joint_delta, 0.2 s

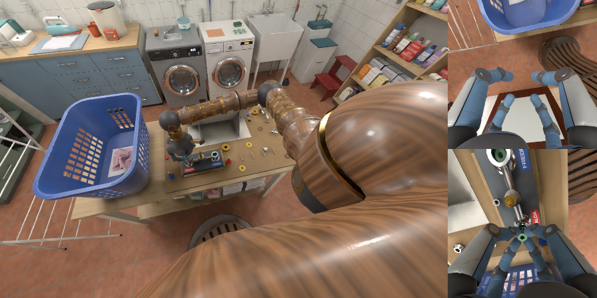R joints 33 71 -101 115 68 -88 -21, 542 -31 928, 0 0 -100, -26 97 0, 18, tips 0 -19 178, 19 0 178, 0 18 179, -18 0 178. L joints 102 101 -65 131 115 -101 144, 385 480 1306, 0 0 -100, 34 -94 0, 60, tips 0 40 178, 40 0 178, 0 -40 179, -40 0 178. Torso joints 415. Base. Head -28 58. Camera 96 -30 1645, 46 -25 -85, -47 -88 0

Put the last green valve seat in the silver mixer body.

R501497491495496506498485t500507496i489501494m500489494r511500494 L500500500500500500500501t500500500i500500500m500499500r500500500 B500500500
